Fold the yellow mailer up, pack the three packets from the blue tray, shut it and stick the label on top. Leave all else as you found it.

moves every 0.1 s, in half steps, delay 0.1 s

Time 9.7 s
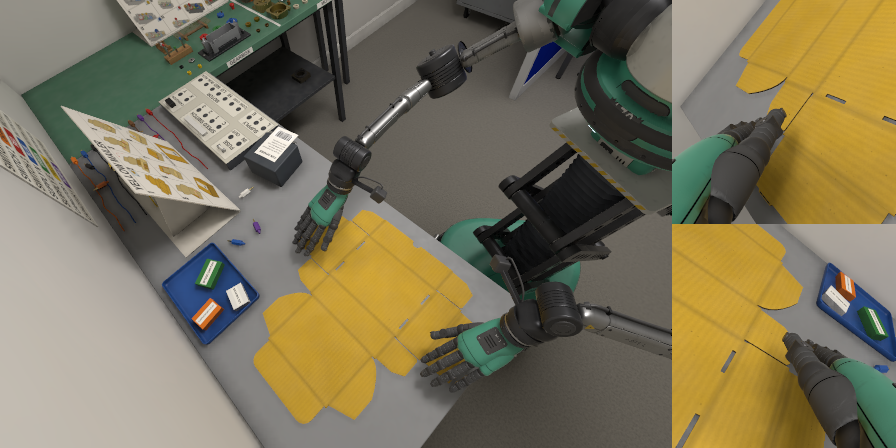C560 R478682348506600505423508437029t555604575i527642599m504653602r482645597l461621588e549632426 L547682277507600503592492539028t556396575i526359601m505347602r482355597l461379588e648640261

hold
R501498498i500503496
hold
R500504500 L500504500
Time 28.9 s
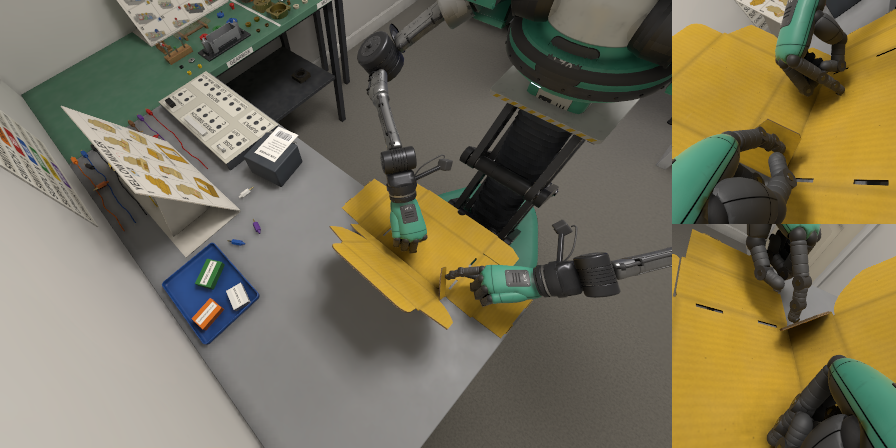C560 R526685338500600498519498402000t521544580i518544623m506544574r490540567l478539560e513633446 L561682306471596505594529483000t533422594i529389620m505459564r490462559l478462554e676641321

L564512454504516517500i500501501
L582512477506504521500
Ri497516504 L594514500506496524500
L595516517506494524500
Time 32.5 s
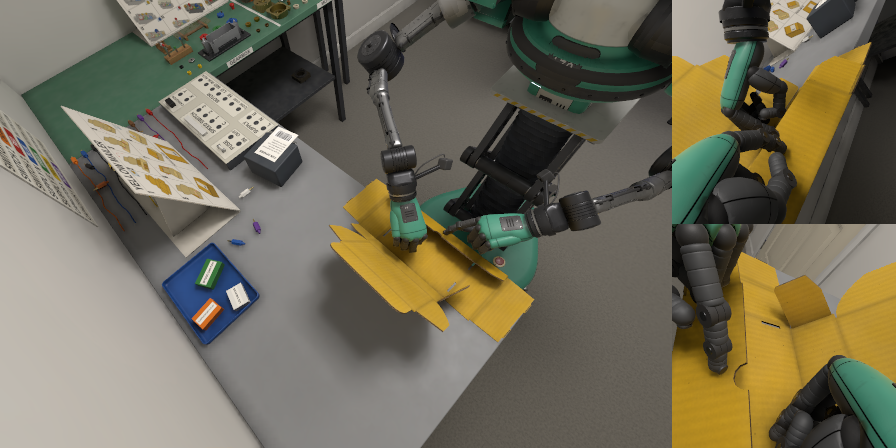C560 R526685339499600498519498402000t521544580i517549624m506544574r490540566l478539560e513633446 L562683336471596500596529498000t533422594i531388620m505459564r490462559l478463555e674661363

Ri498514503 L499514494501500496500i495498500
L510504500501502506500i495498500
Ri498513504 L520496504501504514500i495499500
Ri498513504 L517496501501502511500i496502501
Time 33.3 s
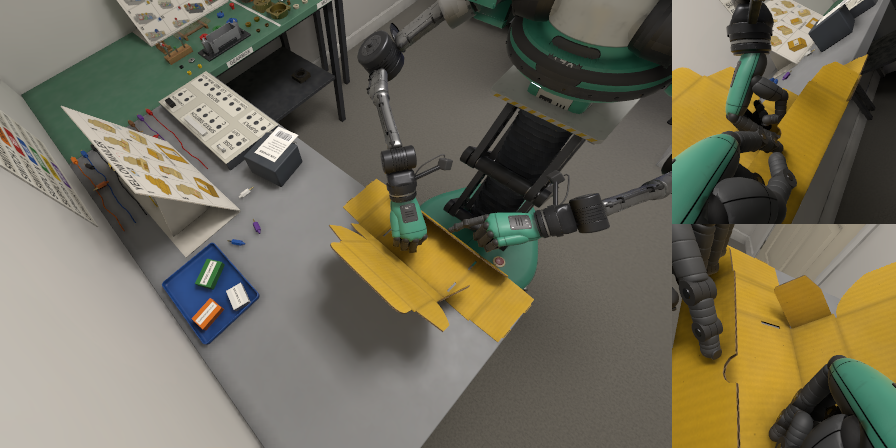C560 R526685338500600498519498402000t521544580i517549624m506544574r490540567l478539560e513633446 L565682337463593502593537495000t533422594i527386620m505459564r490462559l478463555e680659364

L515500513i500504502e513496519
Ri498511503 L528498526i500503501e529488531
Ri498510503 L536504535i501502500e539482535
Ri499509503 L542514527500502500500i501501500e548474524
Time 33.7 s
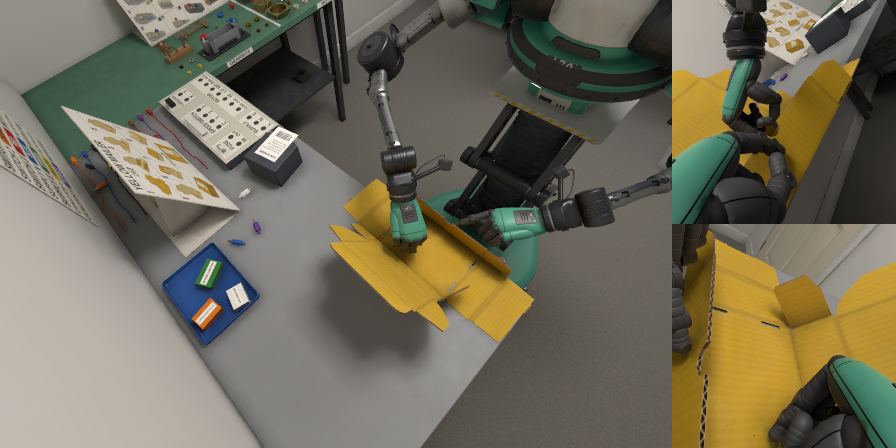C560 R526685338500600498519498402000t521544580i517548624m506544574r490540566l478539560e513633446 L570682342464593502593536496000t533422594i527391622m505459564r490462559l478463555e686657369

Ri499508502 L563522495500508500500i501501500e566458490
Ri499507502 L582522461502514501500i501500500e580440454
Ri499505502 L586520436502516504500e573436441
Ri499504502 L579518423502516504500e550446446
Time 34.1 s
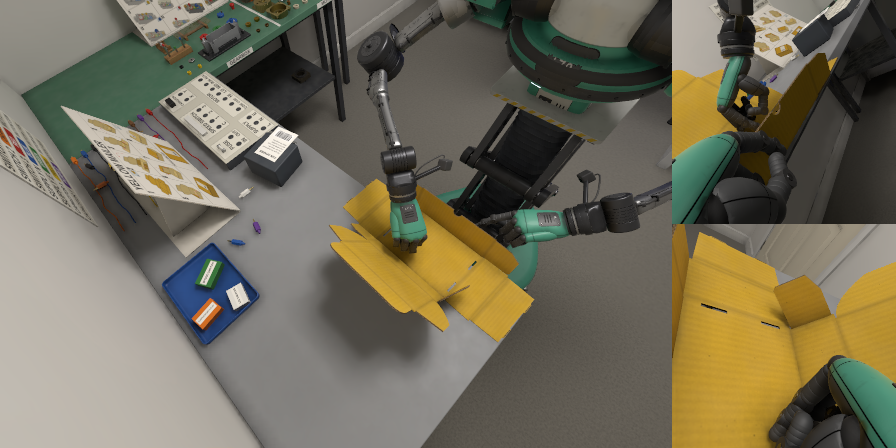C560 R526685338500600498519498402000t521544580i517547624m506544574r490540567l478539560e513633446 L586686337462593505592538487000t533422594i528391622m505459564r490462559l478463555e700646363

L566518411502518504500i500499500e522470451
Ri500501500 L542512405502518504500e495492449
L496500411500514500500e469508430
L454486423498512493500
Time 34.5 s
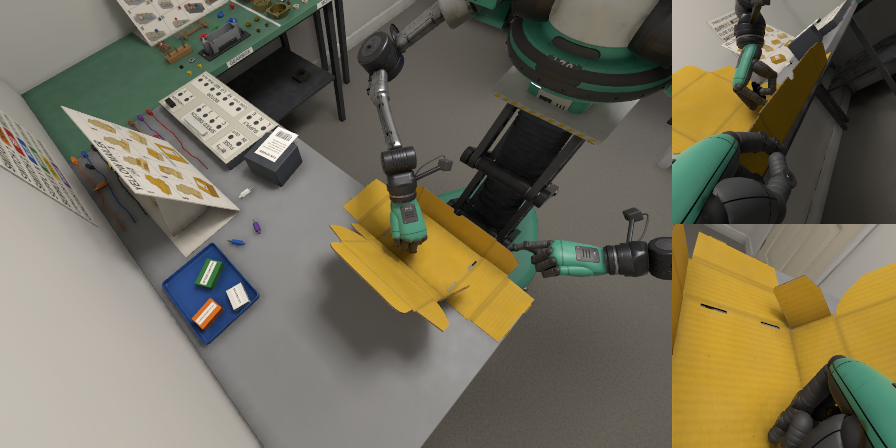C560 R526685338500600498519498402000t521544580i517546624m506544574r490540566l478539560e513633446 L594688320461591510588541477000t533422594i528390622m505459564r490462559l478463555e701643352

L438484443497514487500
L437484461496516486500i500499499
Ri500501501 L438484475495520488500
Ri500500501 L438484487495526488500i500498499
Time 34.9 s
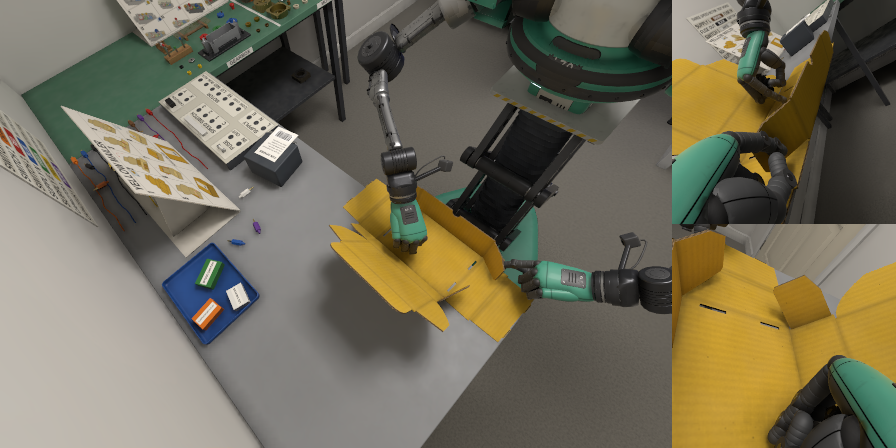C560 R526685338500600498519498402000t521544580i518546623m506544574r490540566l478539560e513633446 L583685311469594512588533467000t533422594i529391622m505459564r490462559l478463555e691644337

Ri500499500 L439484504495528488500
L443486515492528488500
Ri500500499 L451488524492528488500
L460492532493528489500
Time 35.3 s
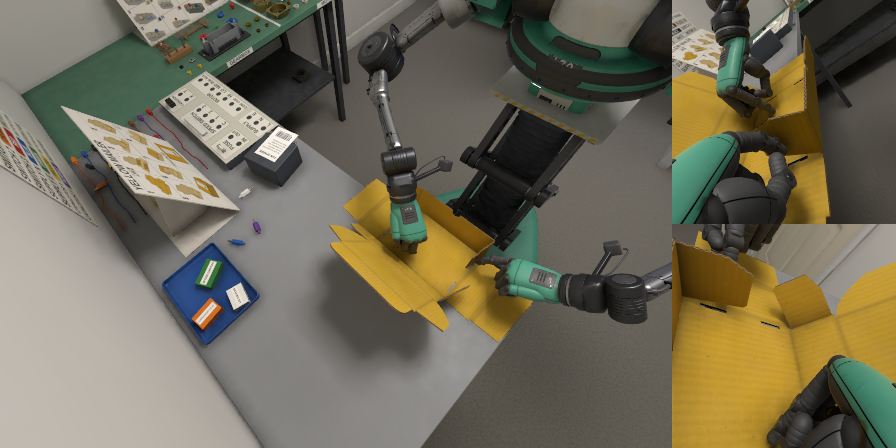C560 R526685338500600498519498402000t521544580i518545623m506544574r490540567l478539560e513633446 L571682313482597512581522445000t533422594i529391622m505459564r490462559l478463555e672645324

Ri500503500 L471498535494526492500i500498499
L481502529495518493500i500498499
L501502496502500501500i500498499
Ri499503501 L521500465508482509500
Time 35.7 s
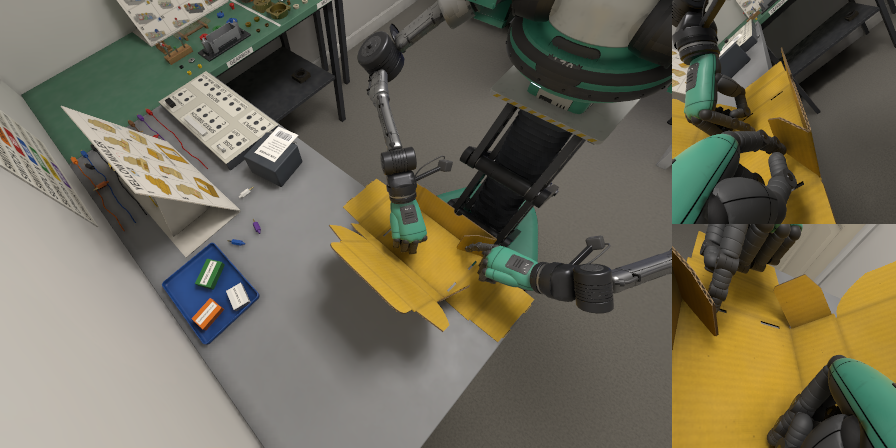C560 R526685338500600498519498402000t521544580i518545623m506544574r490540566l478539560e513633446 L567682317486598512575518436000t533422594i529390621m505459564r490462559l478463555e666645322

Ri499504501 L541508454510470513500
L554512457508468515500
L559512463507470519500i500501500
Ri499505502 L561506470506472521500i500501501
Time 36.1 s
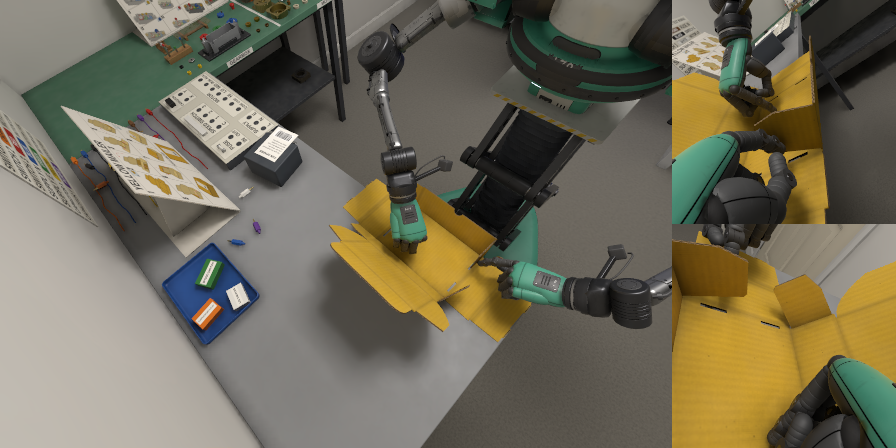C560 R526685338500600498519498402000t521544580i518545623m506544574r490540566l478539560e513633446 L577684309473595514584531455000t533422594i529389621m505459564r490462559l478463555e681644328

L565508478505474522500
Ri499503501 L567510488505474522500
Ri499505501 L569518495506474524500
Ri499505502 L570522501506474524500
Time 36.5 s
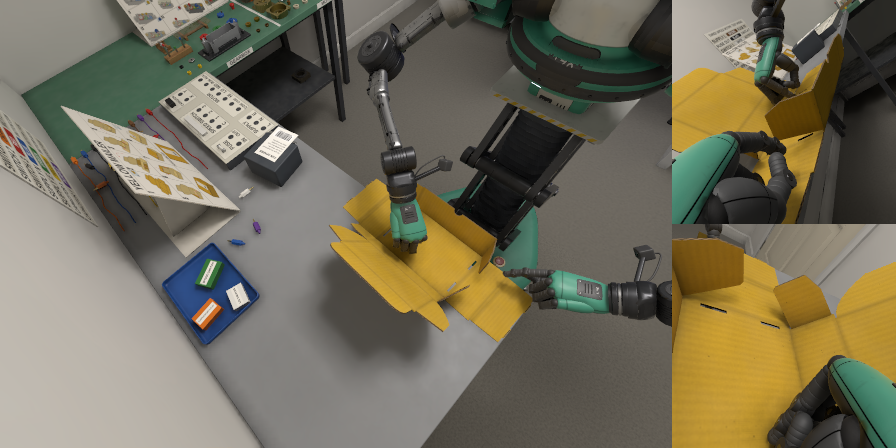C560 R526685338500600498519498402000t521544580i518545624m506544574r490540566l478539560e513633446 L591685306455589510584546473000t533422594i529390622m505459564r490462559l478463555e694644343

L567530506506474524500
L562536513505474522500
Ri499506502 L557548516506474521500
Ri499507502 L546558517506474521500
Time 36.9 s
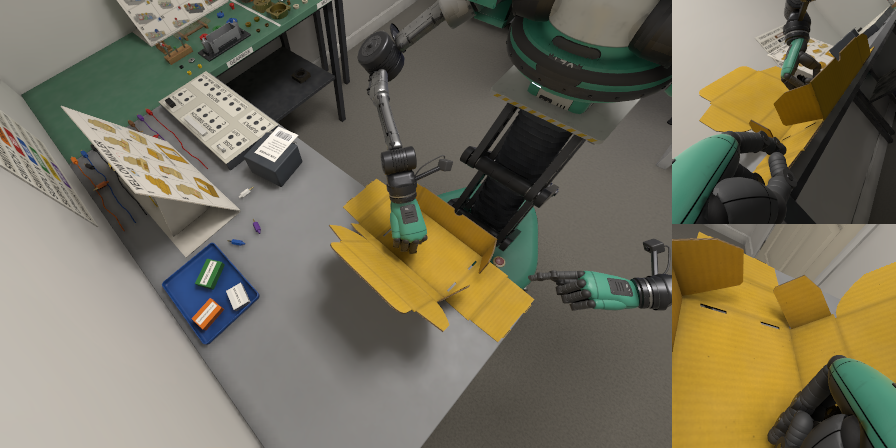C560 R526685338500600498519498402000t521544580i518546624m506544574r490540566l478539560e513633446 L604692307440580503579560490000t533422594i529390622m505459564r490462559l478463555e698648364

L523570516506474524500
L498572512505476522500
L473546495503486513500
Ri499508502 L457518480
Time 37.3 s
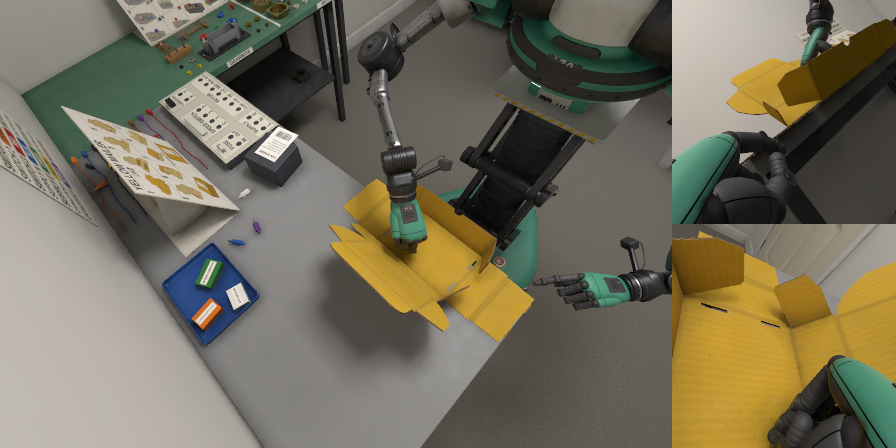C560 R526685338500600498519498402000t521544580i517546624m506544574r490540567l478539560e513633446 L605704309429570495570571505000t533422594i529390622m505459564r490462559l478463555e689654376

L452504470
L455494470501502498500
L462454471501514498500e506498445
L469418474500526497500e522486427
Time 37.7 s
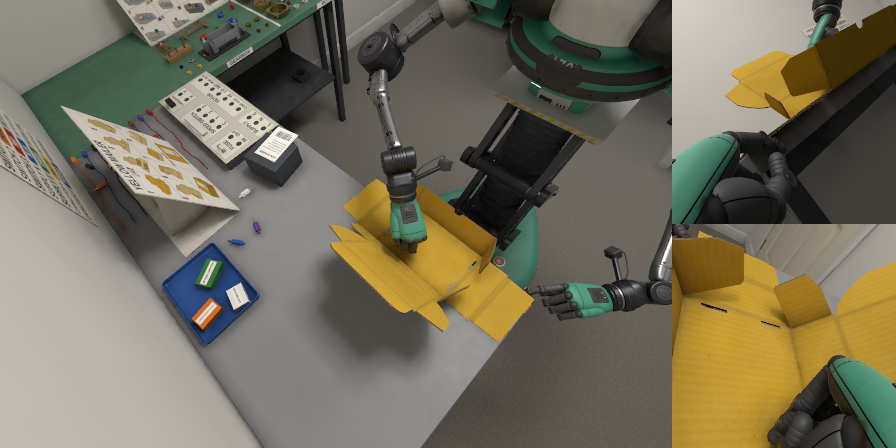C560 R526685338500600498519498402000t521544580i518546624m506544574r490540566l478539560e513633446 L596701303429570498570571502000t533422594i529390622m505459564r490462559l478463555e686656367

Ri498509503 L463400482498532499500e517482420
L453402495500534500500i500499499e503484422
L438414506502534501500i500498499e488488423
Ri498510503 L429430517500534500500i500498499
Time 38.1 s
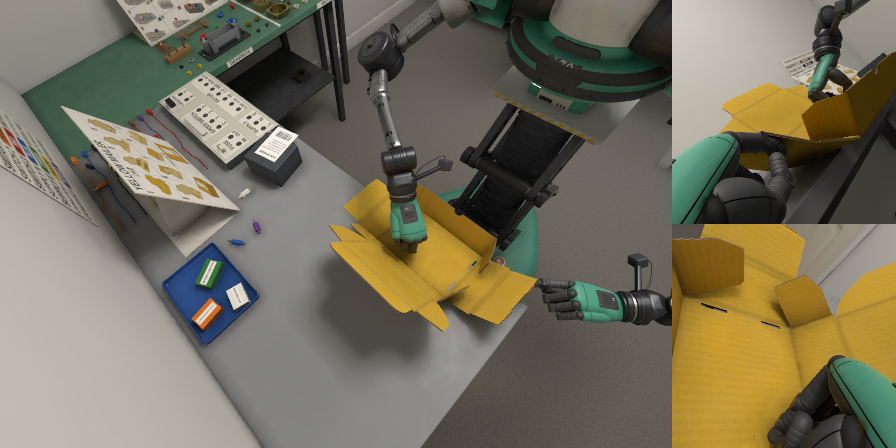C560 R526685338500600498519498402000t521544580i517546624m506544574r490540566l478539560e513633446 L587681303431571515569571485000t533422594i529392622m505459564r490462559l478463555e687653351

L422450521500534500500i500497499
Ri498510503 L421470523500532500500
L422490521500532500500
Ri498511503 L437498510500530500500i501498499
